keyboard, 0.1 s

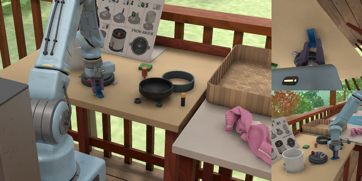R -150 742 1402, 5 100 -8, -88 1 -47, 19. Camera 1572, 0 47 88, 100 0 0

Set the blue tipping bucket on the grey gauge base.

> r10 w3 q2 x10
